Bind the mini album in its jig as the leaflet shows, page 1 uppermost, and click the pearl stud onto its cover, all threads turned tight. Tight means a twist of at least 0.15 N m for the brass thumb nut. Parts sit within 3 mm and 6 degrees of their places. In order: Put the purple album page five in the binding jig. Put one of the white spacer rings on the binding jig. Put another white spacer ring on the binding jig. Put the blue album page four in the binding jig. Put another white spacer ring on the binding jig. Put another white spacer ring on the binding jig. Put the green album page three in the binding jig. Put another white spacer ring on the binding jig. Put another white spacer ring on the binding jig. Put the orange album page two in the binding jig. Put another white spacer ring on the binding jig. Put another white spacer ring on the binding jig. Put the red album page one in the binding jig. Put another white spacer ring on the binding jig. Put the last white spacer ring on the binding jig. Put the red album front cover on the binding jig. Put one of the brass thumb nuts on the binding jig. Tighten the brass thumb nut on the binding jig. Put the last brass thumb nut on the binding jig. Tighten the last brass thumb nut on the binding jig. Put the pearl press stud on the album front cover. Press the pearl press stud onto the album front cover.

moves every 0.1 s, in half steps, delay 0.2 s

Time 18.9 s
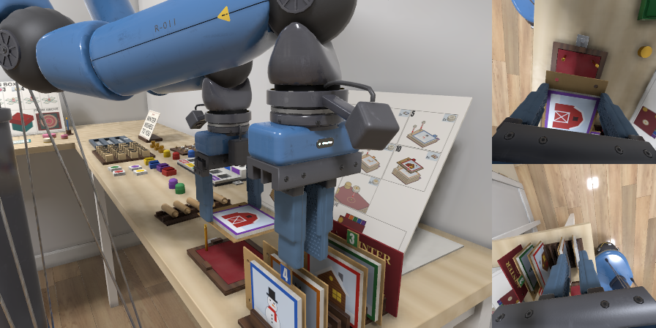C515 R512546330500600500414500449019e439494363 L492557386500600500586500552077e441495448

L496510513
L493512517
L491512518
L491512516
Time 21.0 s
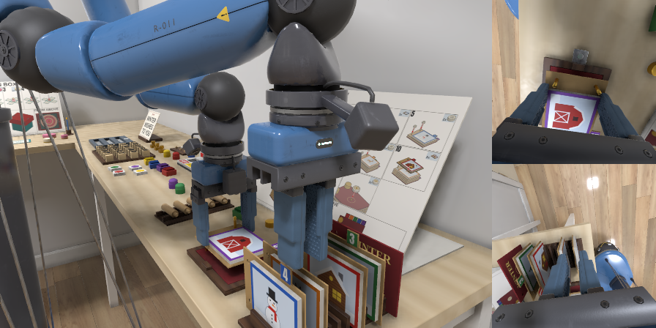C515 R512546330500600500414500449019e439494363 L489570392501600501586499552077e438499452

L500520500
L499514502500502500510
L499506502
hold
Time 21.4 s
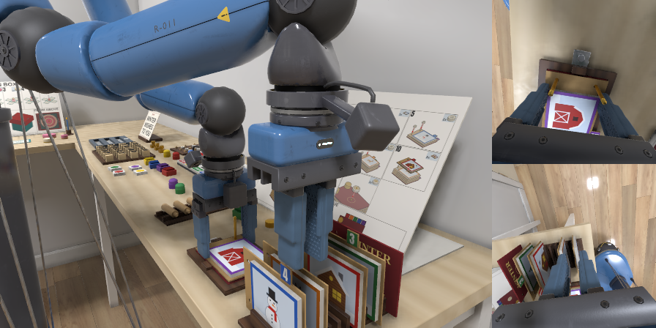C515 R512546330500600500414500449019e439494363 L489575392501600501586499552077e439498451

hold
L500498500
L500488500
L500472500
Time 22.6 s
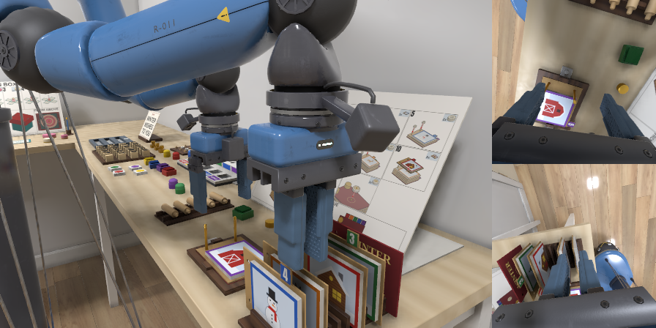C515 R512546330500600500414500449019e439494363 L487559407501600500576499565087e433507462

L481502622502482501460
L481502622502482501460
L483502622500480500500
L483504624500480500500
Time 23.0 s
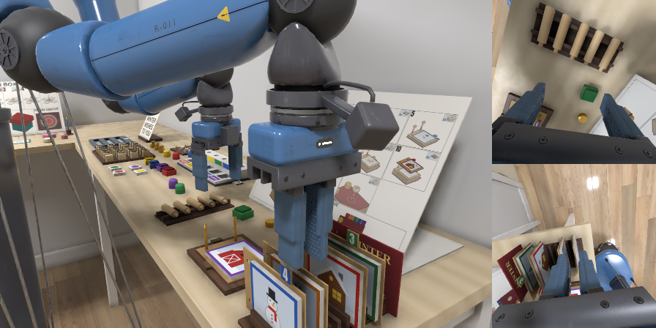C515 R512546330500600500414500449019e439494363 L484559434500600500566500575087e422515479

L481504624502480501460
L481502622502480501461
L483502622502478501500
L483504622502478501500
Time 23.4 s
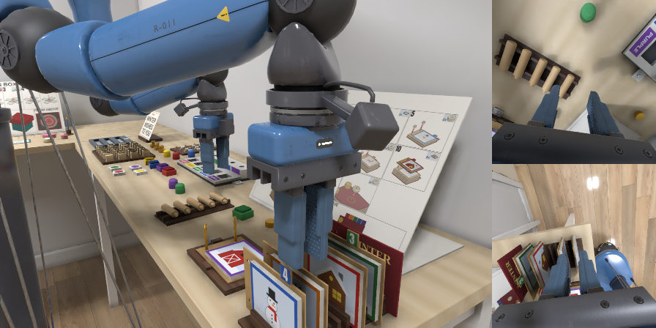C515 R512545330500600500414500449019e439494363 L480559461500600500554500584037e409518491

L483504622502478501500
L483502622502476501500
L481502624502476501500
L481502624502476501500
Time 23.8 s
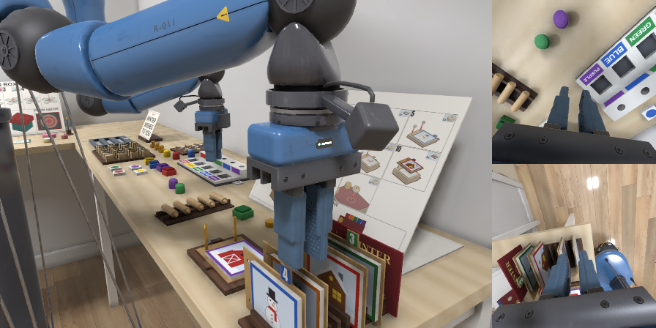C515 R512546330500600500414500449019e439494363 L476560488500600500538500592019e399518495

L483504622502478501500
L483504622502478501500
L483502622502478501500
L483502624502478501500
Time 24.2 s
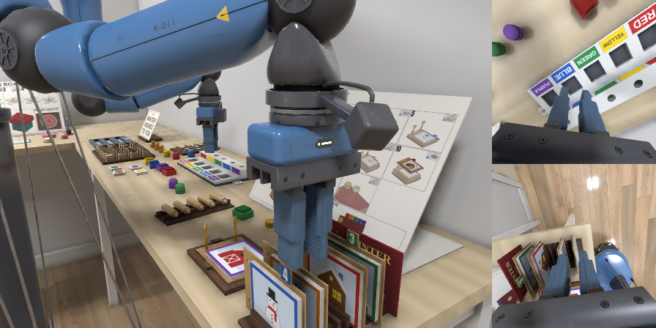C515 R512545330500600500414500449019e439494363 L472560515500600499522501598019e397518493

L483502624502478501500
L483502624502480501500
L483502624502482501500
L483502624502482501500
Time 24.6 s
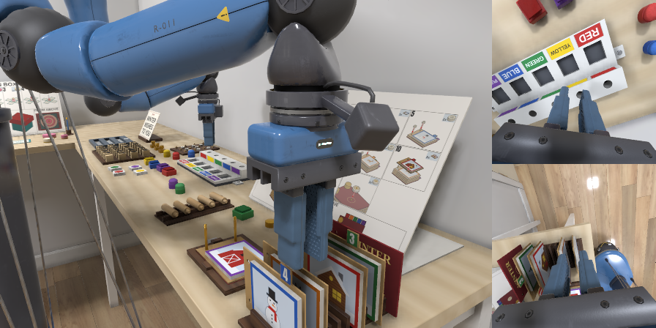C515 R512546330500600500414500449019e439494363 L468560541500600499505501600019e404518495

L485504625502482501500
L485504625502480499500
L483506624502480499500
L484512620500478500500
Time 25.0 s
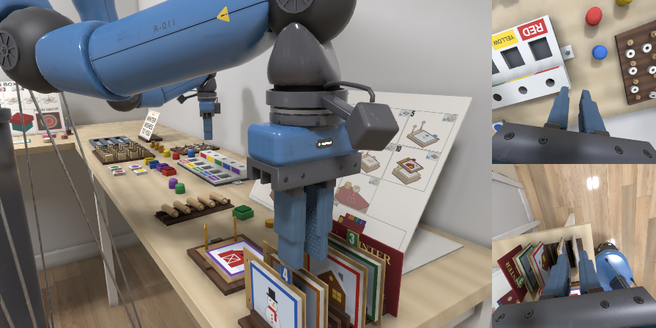C515 R512546330500600500414500449019e439494363 L465561569500600500491500600019e413517506

L485522608500476500500
L486528590502474501500
L493526554502480501500
L498520520502490501500
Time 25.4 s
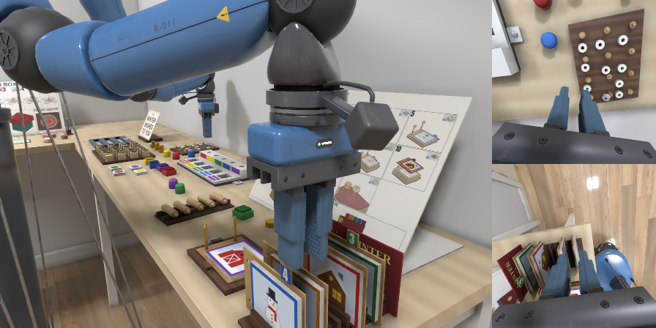C515 R512545330500600500414500449019e439494363 L461565593500600499474501597019e420512523

L499512504
hold
hold
L500500500
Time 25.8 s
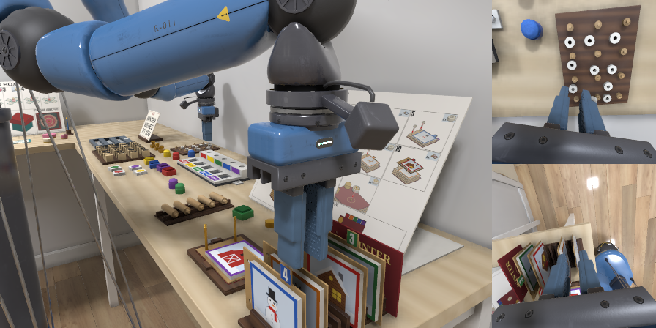C515 R512546330500600500414500449019e439494363 L460569598500600500467500594019e421509528

hold
L500508500
L501518498
L501526498
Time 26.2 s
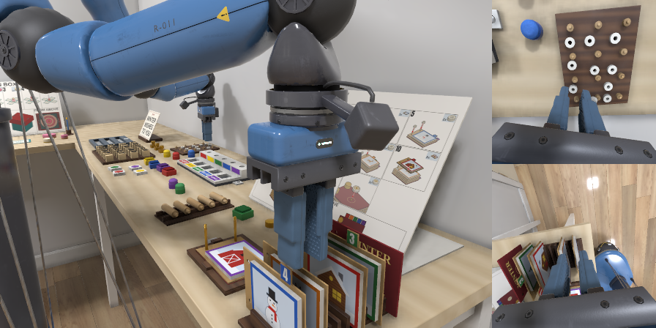C515 R512545330500600500414500449019e439494363 L460569598500600500467500594019e421509528

L502530501
L500524500
L500516500
L500510500
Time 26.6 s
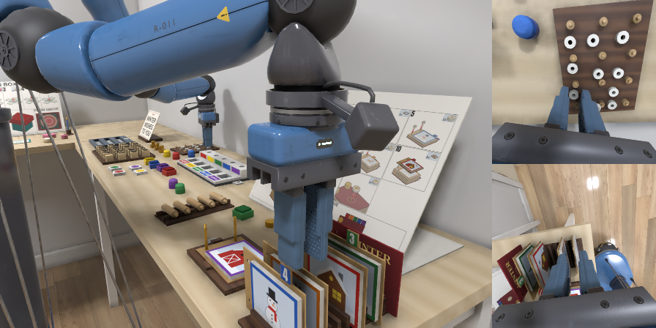C515 R512546330500600500414500449019e439494363 L461575597500600500467500594019e422509528

L500504500500498500492
hold
hold
hold
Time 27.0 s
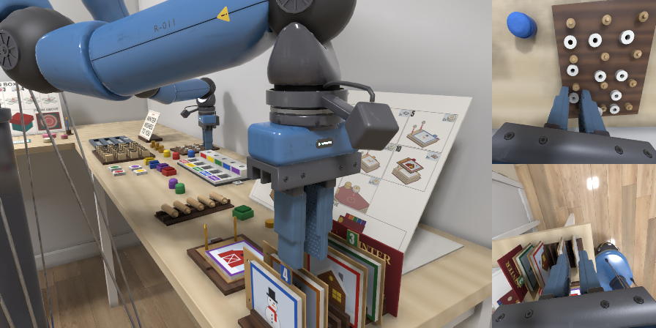C515 R512546330500600500414500449019e439494363 L461577597500600500466500594019e422509528

hold
hold
L498498499
L498488499
L501472498500502500500
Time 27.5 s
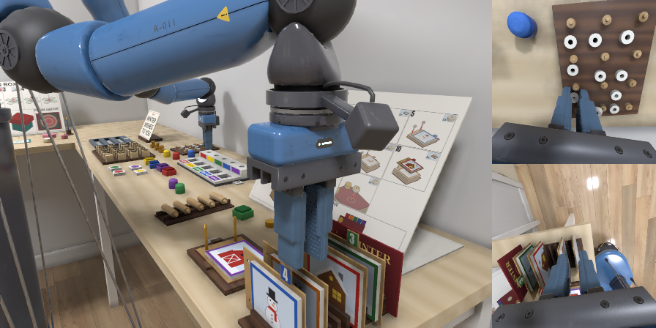C515 R512546330500600500414500449019e439494363 L461577597500600500466500594013e422509528

L503452482500512500500
L506440458500520500500
L512446422500524500500
L517460392500524500500
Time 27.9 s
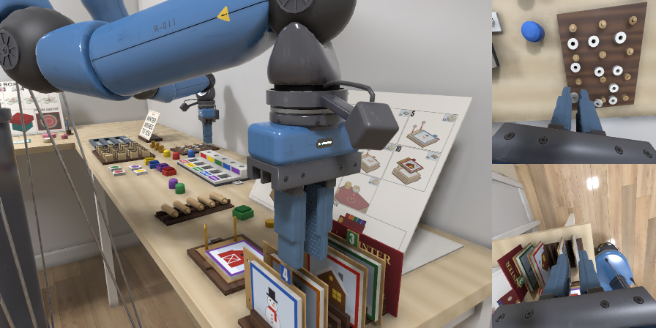C515 R512545330500600500414500449019e439494363 L461569595500600500472500596013e421510526

L519476378498522499500
L520488375498522499500
L522494375498520499500
L522498375498520499500
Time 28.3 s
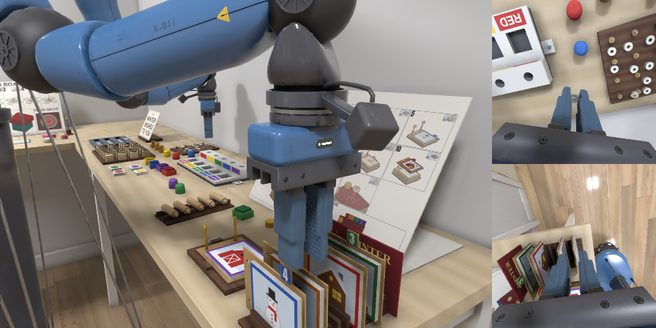C515 R512546330500600500414500449019e439494363 L465561571500600501490499599013e416515512

L520500375498520501500
L520498375500520500500
L520498373500522500500
L520500373498522499500
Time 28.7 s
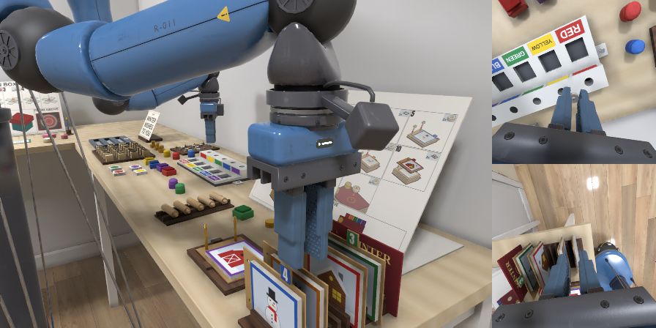C515 R512545330500600500414500449019e439494363 L470560544500600501505499600013e408518498

L520500373498522499500
L522498375498524499500
L522498375498526499500
L520500375498524499500
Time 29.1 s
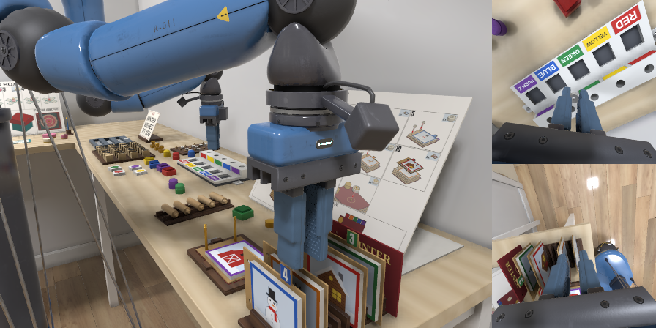C515 R512546330500600500414500449019e439494363 L474560516500600501522499598013e400518493

L520500373498524501500
L522498373498524501500
L522498373498524499500
L522498373498524499500
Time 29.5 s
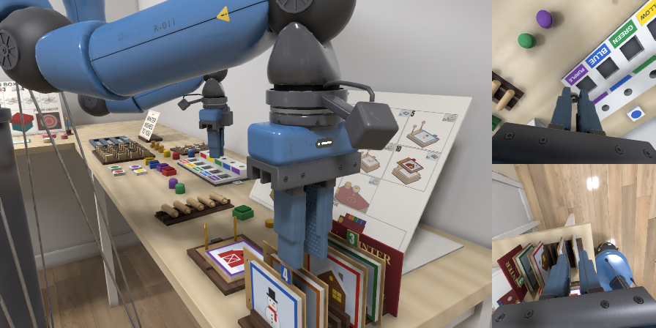C515 R512545330500600500414500449019e439494363 L479559488500600501540499592013e400518494

L520498373498524499500
L520498373498522499500
L520498373498522501500
L522498373498520501500
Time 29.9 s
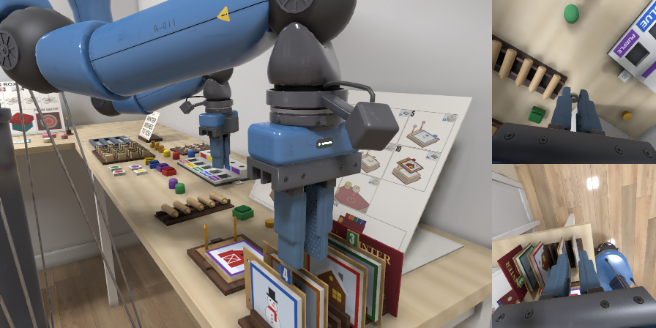C515 R512546330500600500414500449019e439494363 L483559461500600501556499583013e410518491

L523498371498520499500
L520498373498520499500
L520500373498520499500
L520502373498522499500
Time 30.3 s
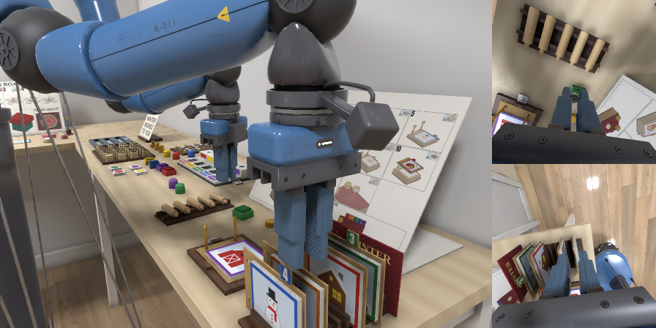C515 R512546330500600500414500449019e439494363 L488559433500600501568499573013e423515480

L521504377498524499500
L518506389498526499500
L511508426498522499500
L506510466498516499500
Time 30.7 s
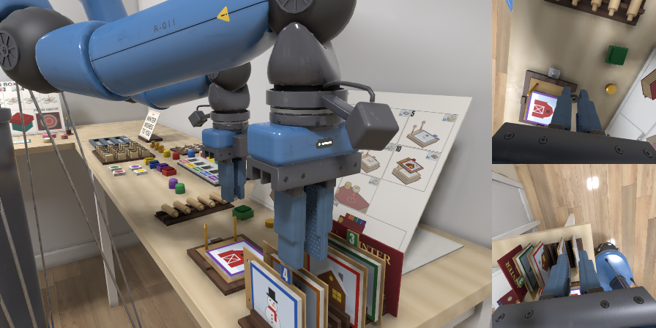C515 R512546330500600500414500449019e439494363 L492559406500600501580500560013e434507464

L501506490498510499500
L501500498
hold
hold
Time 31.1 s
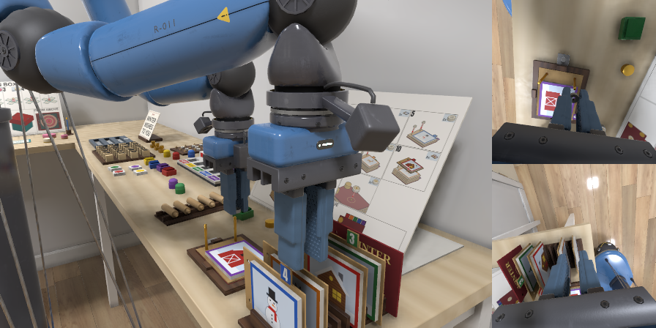C515 R512546330500600500414500449019e439494363 L493561399500600500586500551013e438502457

hold
hold
L500500500
L500500500
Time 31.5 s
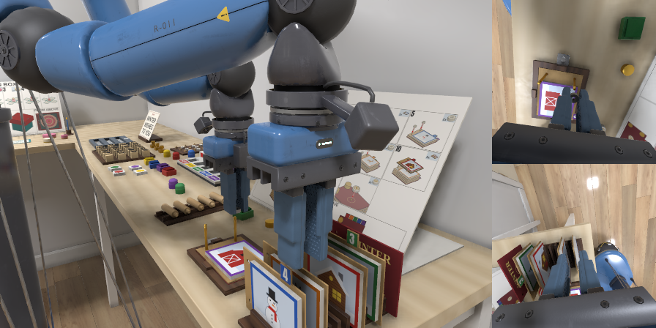C515 R512546330500600500414500449019e439494363 L494561399500600500586500551013e438502457

hold
hold
hold
L497502503
L496506507
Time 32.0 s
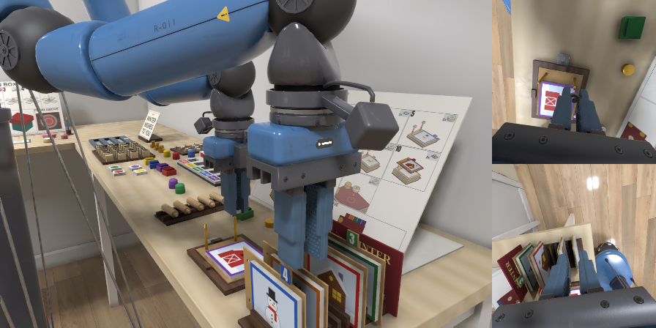C515 R512545330500600500414500449019e439494363 L494561399500600500586500551013e438502457

L496508507
L496508505
L497508503
L499508502
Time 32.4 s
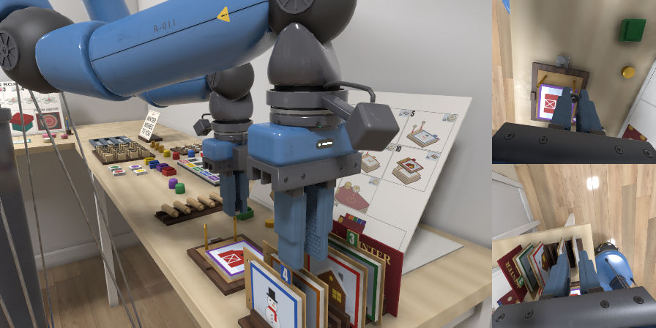C515 R512546330500600500414500449019e439494363 L493562400500600500586500551013e437503458

L500508500
L500510500
L500518500
L500528500
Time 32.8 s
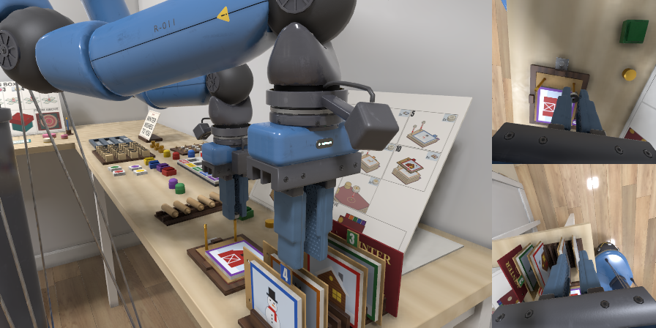C515 R512546330500600500414500449019e439494363 L493564400500600500586500551013e437503458

L499534502
L500532500
L500528500
L498522499
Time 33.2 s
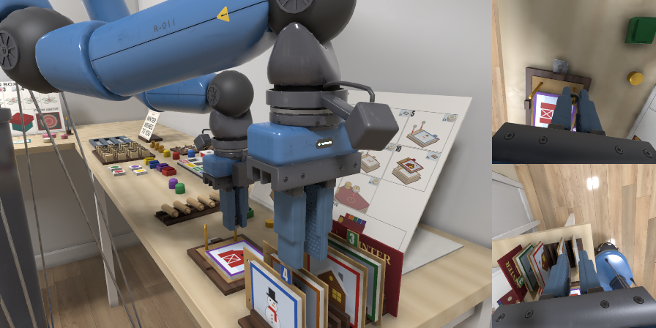C515 R512546330500600500414500449019e439494363 L493570400500600500586500551013e438503458

L498512499
hold
hold
hold
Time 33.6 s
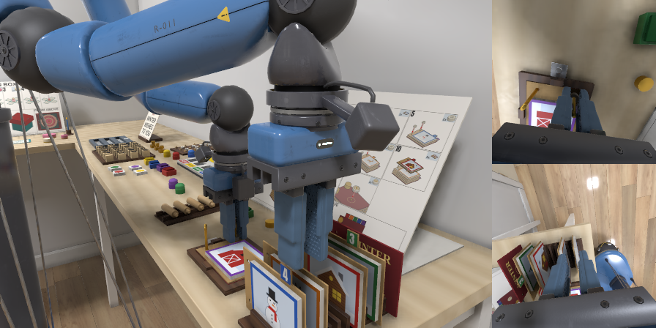C515 R512546330500600500414500449019e439494363 L493575400500600500586500551013e438502457

hold
L500500500500500500505
hold
L500498500
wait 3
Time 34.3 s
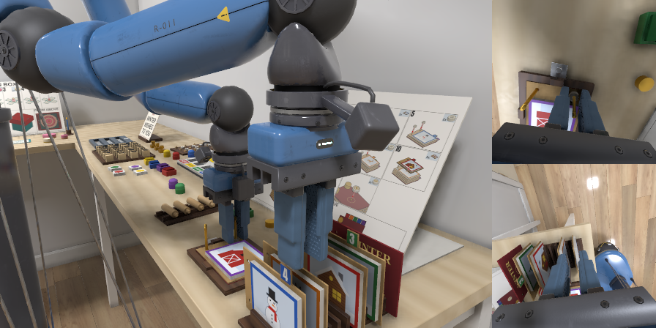C515 R512546330500600500414500449019e439494363 L493575400500600500586500551018e438502457

L500494500
L500482500
L500462500
L499438502500498500500
L494436519500490500500
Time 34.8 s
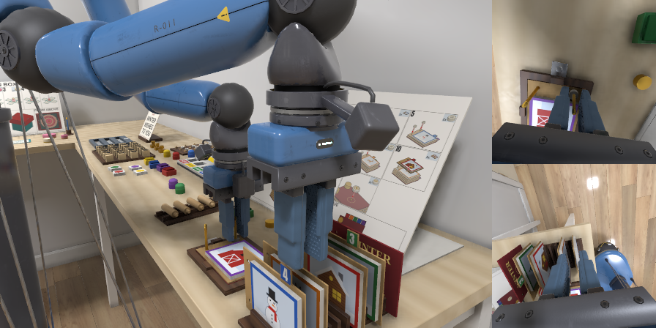C515 R512546330500600500414500449019e439494363 L493573400500600500586500551018e438503457

L487456550502476501500
L482476584501470502500
L477488608499472502500
L474498619500474500500
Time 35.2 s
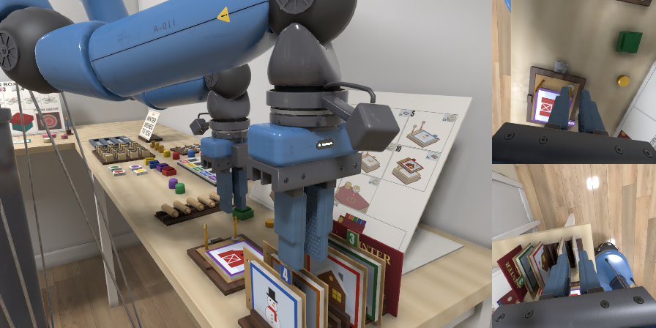C515 R512546330500600500414500449019e439494363 L492561405501600500581500559018e435506462

L473502621502476501500
L473504621502478501500
L473504621500478500500
L473504621500478500500
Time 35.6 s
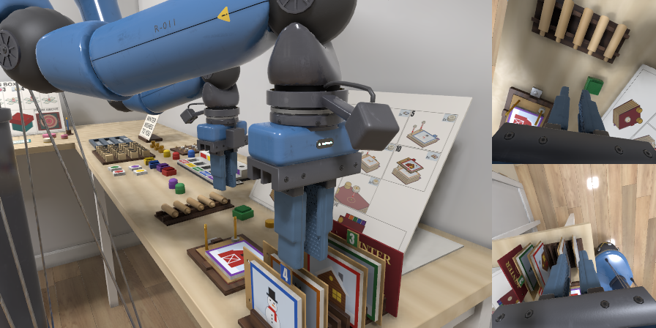C515 R512545330500600500414500449019e439494363 L486560430500600500567500574018e424514478

L473502621502478501500
L472502623502478501500
L473502621502478501500
L473502621502476501500
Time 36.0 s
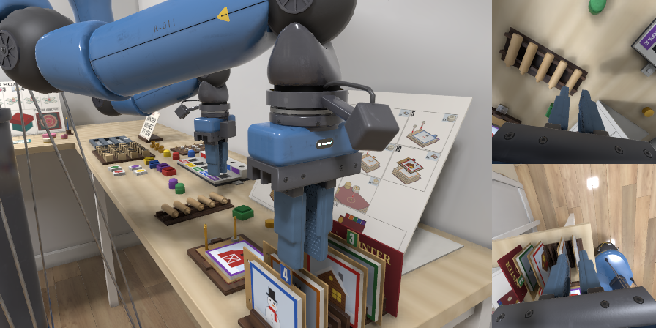C515 R512546330500600500414500449019e439494363 L481560457500600499554500584018e410518491

L473500621502476501500
L473500621502476501500
L473502621502476501500
L473502621502476501500
